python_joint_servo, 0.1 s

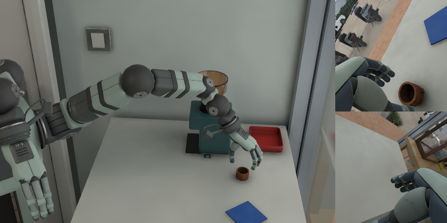R joints 153 -16 46 43 72 -54 -32, 527 15 344, 0 0 -100, 100 0 0, 81, tips 13 -10 103, 18 89 104, 3 90 105, -11 90 102. L joints 135 29 -73 80 -52 -7 2, 398 661 58, 0 1 -100, -86 -52 0, 56, tips 13 -5 104, 17 -73 105, 4 -73 105, -10 -74 102. Torso joints 644. Base. Camera 1205 -118 932, -72 45 -53, 54 84 -1
right.servo_j([2.673, -0.283, 0.797, 0.756, 1.254, -0.945, -0.555])
right.gripper.move(0.081)
right.move_thumb(0.013, -0.010, 0.103)
right.move_index(0.018, 0.089, 0.104)
right.move_middle(0.003, 0.090, 0.105)
right.move_ring(-0.011, 0.090, 0.102)
left.servo_j([2.353, 0.512, -1.273, 1.399, -0.901, -0.122, 0.030])
left.gripper.move(0.056)
left.move_thumb(0.013, -0.005, 0.104)
left.move_index(0.017, -0.073, 0.105)
left.move_middle(0.004, -0.073, 0.105)
left.move_ring(-0.010, -0.074, 0.102)
torso.move(0.644)
base.move(0.000, 0.000, 0.000)

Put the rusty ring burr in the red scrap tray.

right.servo_j([2.672, -0.284, 0.797, 0.755, 1.253, -0.945, -0.555])
left.servo_j([2.311, 0.461, -1.236, 1.463, -0.781, -0.082, 0.157])
left.gripper.move(0.055)
left.move_middle(0.004, -0.074, 0.105)
left.move_ring(-0.010, -0.073, 0.102)
